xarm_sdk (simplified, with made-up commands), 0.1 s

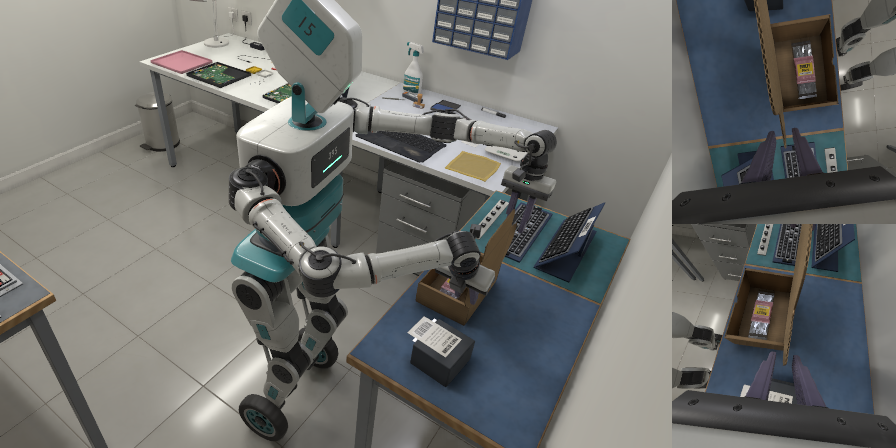R 585 -71 981, 5 45 -89, 99 -12 0, 30. L 624 235 1018, -1 -7 -100, -99 12 0, 30. Base. Camera 729 -1039 1900, -38 70 -61, 87 49 2
right.set_servo_cartesian([585.3, -70.6, 981.4, -179.9, -26.8, 82.9])
right.set_gripper_position(200)
left.set_servo_cartesian([623.9, 235.0, 1018.3, -179.9, -3.9, -96.9])
left.set_gripper_position(200)
base.move(0.0, 0.0, 0.0)

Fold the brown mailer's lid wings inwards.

right.set_servo_cartesian([587.0, -60.6, 962.4, -180.0, -26.9, 82.9])
left.set_servo_cartesian([622.9, 234.0, 1005.3, -179.9, -4.0, -96.9])
base.move(0.1, 0.0, 0.0)
